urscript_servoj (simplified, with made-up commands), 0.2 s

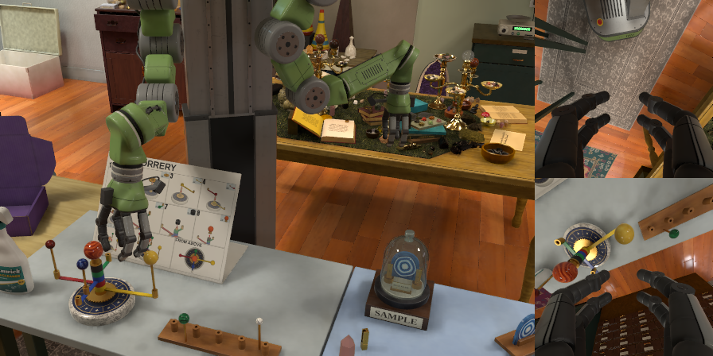R joints 11 -24 60 72 32 -119 -7, 473 -306 210, 16 -17 -97, 81 59 3, 37, tips 19 -27 146, 18 26 147, -18 27 147, -18 -26 147. L joints 102 -35 53 92 126 141 13, 22 480 195, 0 0 -100, -98 18 0, 40, tips 18 28 147, 18 -28 147, -18 -28 147, -18 28 146. Torso joints 804. Base. Camera 1429 -202 847, -87 18 -46, 20 98 0
right: servoj([0.1844, -0.4240, 1.0405, 1.2622, 0.5661, -2.0837, -0.1290])
right: rq_move(180)
right: set_thumb([0.019, -0.027, 0.146])
right: set_index([0.018, 0.026, 0.147])
right: set_middle([-0.018, 0.027, 0.147])
right: set_ring([-0.018, -0.026, 0.147])
left: servoj([1.7753, -0.6174, 0.9245, 1.5980, 2.1937, 2.4524, 0.2333])
left: rq_move(173)
left: set_thumb([0.018, 0.028, 0.147])
left: set_index([0.018, -0.028, 0.147])
left: set_middle([-0.018, -0.028, 0.147])
left: set_ring([-0.018, 0.028, 0.146])
set_torso([0.804])
set_base([0.000, 0.000, 0.0000])

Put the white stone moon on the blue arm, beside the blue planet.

right: servoj([0.0333, -0.4107, 1.0264, 1.2488, 0.5131, -2.0391, -0.0731])
right: set_middle([-0.018, 0.026, 0.147])
left: servoj([1.7752, -0.6172, 0.9249, 1.5972, 2.1934, 2.4533, 0.2329])
left: rq_move(174)
left: set_index([0.018, -0.028, 0.146])
left: set_middle([-0.018, -0.028, 0.146])
set_base([0.000, 0.000, -0.0002])
